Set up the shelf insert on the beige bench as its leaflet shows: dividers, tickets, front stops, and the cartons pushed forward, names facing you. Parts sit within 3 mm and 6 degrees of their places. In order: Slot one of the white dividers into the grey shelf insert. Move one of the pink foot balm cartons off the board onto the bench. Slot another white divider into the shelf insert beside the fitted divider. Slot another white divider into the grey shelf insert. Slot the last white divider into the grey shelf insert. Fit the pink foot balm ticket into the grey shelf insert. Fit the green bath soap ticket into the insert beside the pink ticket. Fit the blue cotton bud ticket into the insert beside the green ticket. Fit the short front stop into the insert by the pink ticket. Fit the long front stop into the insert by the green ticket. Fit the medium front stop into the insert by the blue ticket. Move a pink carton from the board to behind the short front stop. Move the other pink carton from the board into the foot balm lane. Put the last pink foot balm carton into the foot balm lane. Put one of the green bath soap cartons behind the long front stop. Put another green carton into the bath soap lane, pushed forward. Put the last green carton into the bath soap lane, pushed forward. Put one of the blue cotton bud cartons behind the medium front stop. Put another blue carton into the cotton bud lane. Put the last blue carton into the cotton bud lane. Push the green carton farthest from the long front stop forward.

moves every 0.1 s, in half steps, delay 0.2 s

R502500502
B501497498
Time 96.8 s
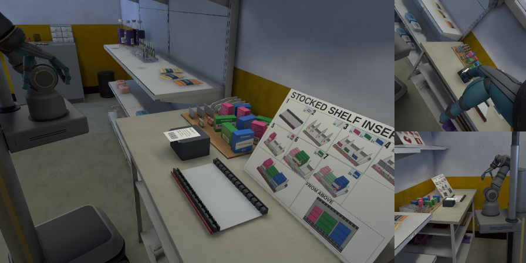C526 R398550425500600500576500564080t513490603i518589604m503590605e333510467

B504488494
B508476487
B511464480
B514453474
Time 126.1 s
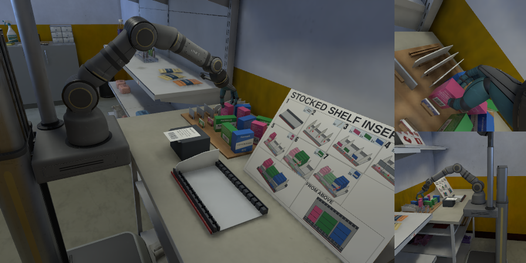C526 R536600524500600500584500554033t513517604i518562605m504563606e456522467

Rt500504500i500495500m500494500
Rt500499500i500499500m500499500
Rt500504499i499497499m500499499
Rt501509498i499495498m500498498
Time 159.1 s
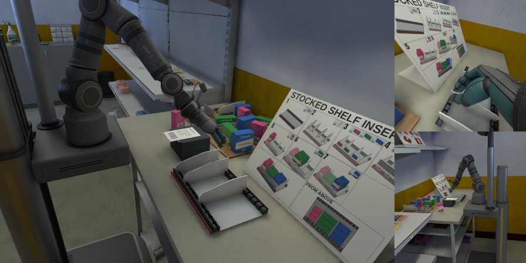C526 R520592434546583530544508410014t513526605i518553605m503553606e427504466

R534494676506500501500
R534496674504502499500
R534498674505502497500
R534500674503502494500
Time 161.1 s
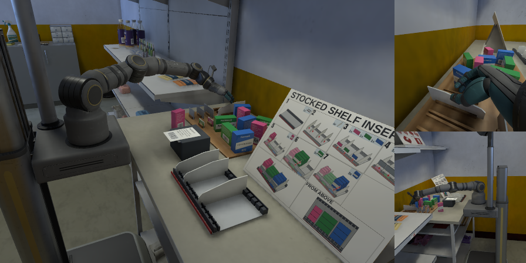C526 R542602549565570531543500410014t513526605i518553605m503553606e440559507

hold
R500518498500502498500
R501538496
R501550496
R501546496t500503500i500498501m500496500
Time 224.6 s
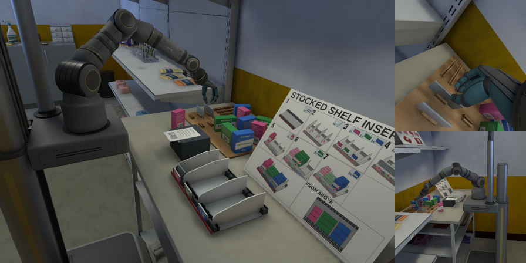C526 R517603545500600500590500543014t512526604i518553605m503553606e433518499

R500510498
R499522496
R499532496
R499536496t500502500i500498500m500496499
R500530498t500504500i500496500m500494499
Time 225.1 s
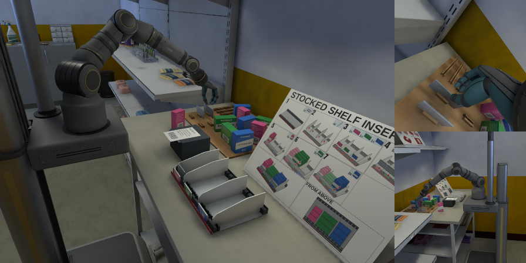C526 R516606545500600500590500543014t512526604i518553605m503553606e434519499

R500522498502500500500t500504500
Rt500504500i500496500m500495500
Rt500504500i500496500m500495500
Rt500504500i500496500m500495500
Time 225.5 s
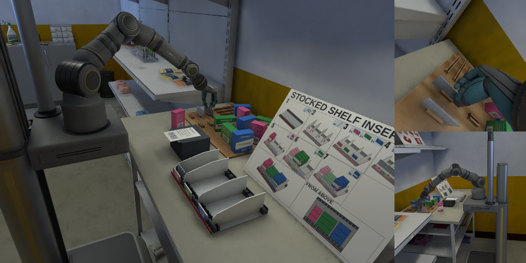C526 R516610545500600500590500543005t513530604i518549605m503547605e435521500

Rt500504500i500495500
Rt500499500i500495500m501500500
Rt501504499i499498499m501498499
Rt501505498m501497498
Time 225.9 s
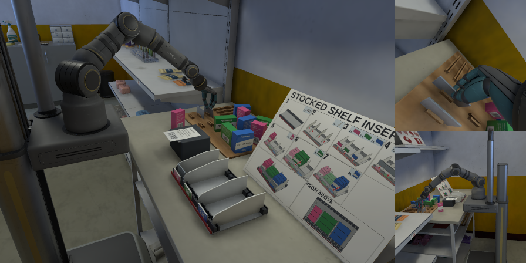C526 R516610545500600500590499543001t512531605i518545606m503544606e436521500

Rt501507498i499498498m500496498
hold
R500500500m500496499
hold
hold
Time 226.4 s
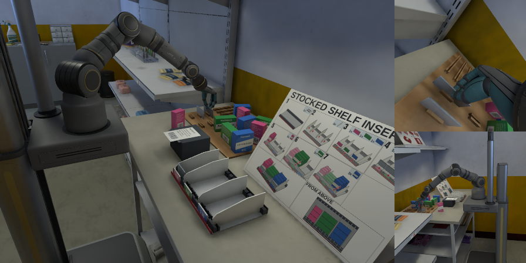C526 R516610545500600500590500543000t513532604i517544605m503544606e436521500

hold
R500498498
R498492498
R498484498
R500474500
R501464496
R499448480
R496432457
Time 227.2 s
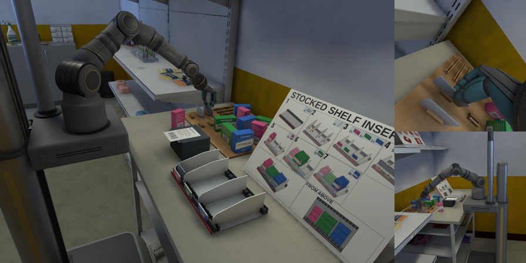C526 R516608545500600500590499543000t513532604i517544605m503544606e435519499

R493424420
R489428389
R487438361
R483448346t499505498
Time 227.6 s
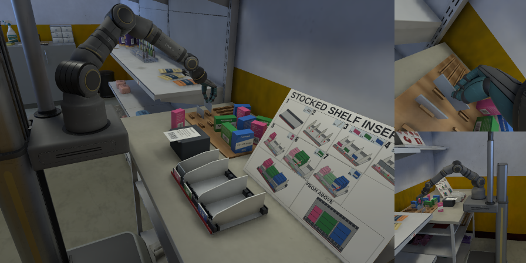C526 R515598538501600500590499543000t513532604i517545605m503543606e432509492

R482456338
R481464334
R481470334498500502500
R481474332
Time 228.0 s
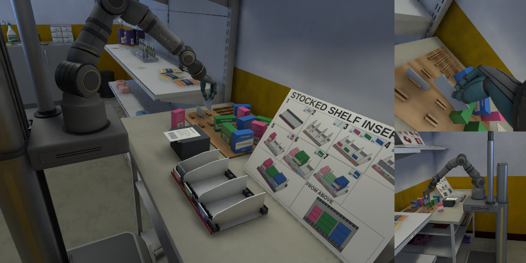C526 R513590516501600501590499543000t513532604i517545605m503543606e431497474

R481478332
R481482330
R481486330
R481490330
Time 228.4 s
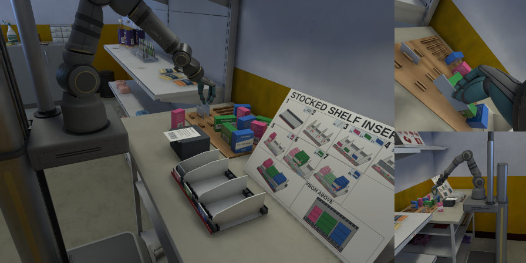C526 R510586490501600500590499543000t513532604i517545605m503543606e427491457

R481494332
R481496332
R481500332
R481502332
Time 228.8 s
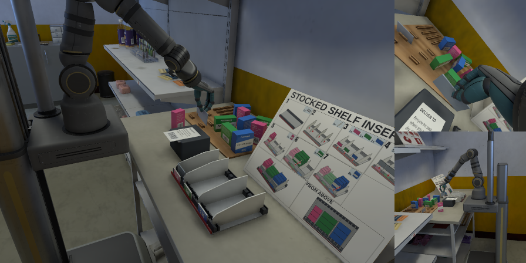C526 R507584464500600500590500543000t513532604i517545605m503543606e422489450

R481506332
R481510332
R481516332e561516482
R483522334e574524476
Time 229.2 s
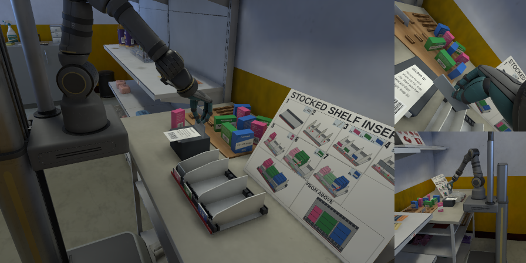C526 R503585435500600500590500543000t513532604i517545605m503543606e425490446

R482530338
R483540348
R485556373
R489564404
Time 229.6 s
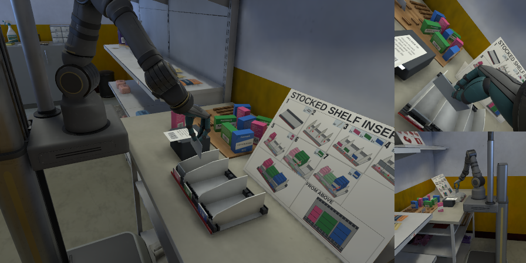C526 R501588413500600500590500543000t513532604i517545605m503543606e437494442

R494554441
hold
hold
hold
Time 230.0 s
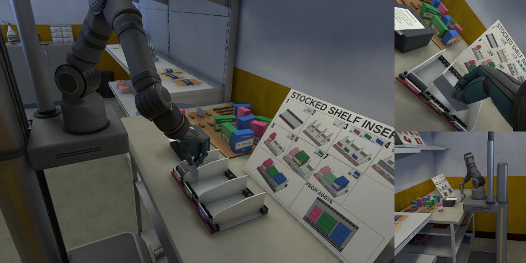C526 R499597397500600500590500543000t513532604i517545605m503543606e446500435

R500500500
hold
hold
hold
hold
R502498502
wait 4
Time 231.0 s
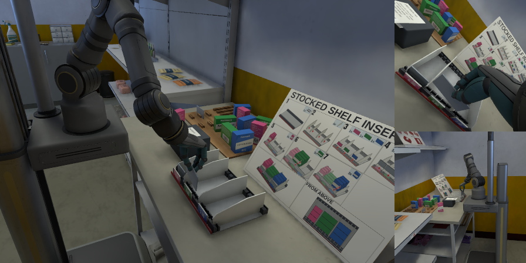C526 R499597397500600500590500543000t513532604i517545605m503543606e446500435

R502504502499492496500
R500506502495486491500
R499510504494478487500
R500510502492478487500
R500512502493482489500
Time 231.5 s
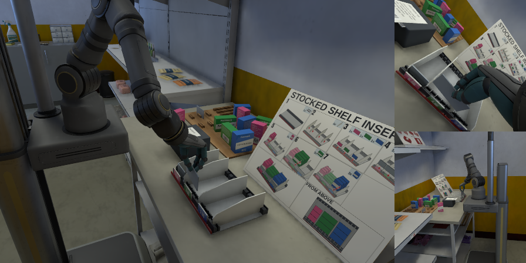C526 R499598397504600498588498548000t513532604i517545605m503543606e446501434

R500512502
R499512504
R499508506
R499508504504500503500
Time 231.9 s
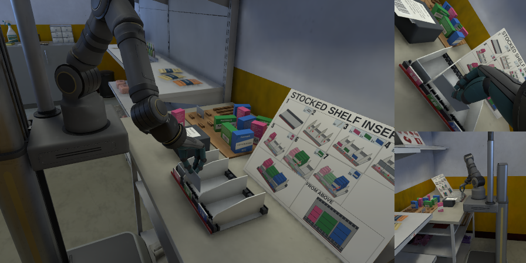C526 R499600398509600496584495555000t513532604i517545605m503543606e447501433

R502508500509500505500
R503512496511500506500
R503514494509500505500
R503514496
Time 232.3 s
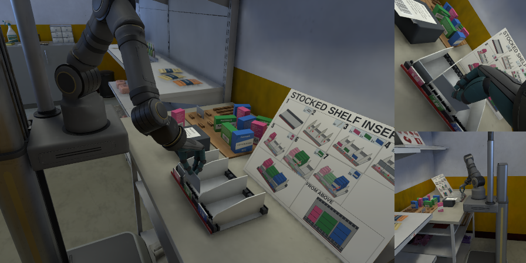C526 R499601398507600499584495554000t513532604i517545605m503543606e448503432

R500514498
R502514500
R500516500
R502516500
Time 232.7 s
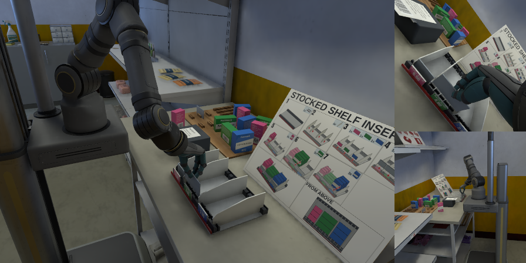C526 R499604397505600501584495554000t513532604i517545605m503543606e450505431

R500516500
R500516500
R500516500
R500516500
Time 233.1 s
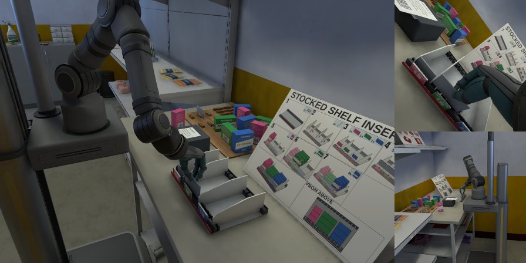C526 R499606397506600501584494555000t513532604i517545605m503543606e451506430

R502516500
R502516500
R502516500
R500512500
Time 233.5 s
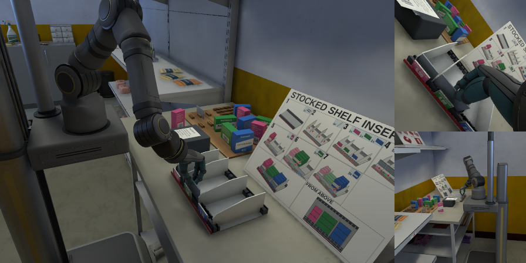C526 R499609397506600501584494554000t513532604i517545605m503543606e452507429

R500508502
hold
hold
hold
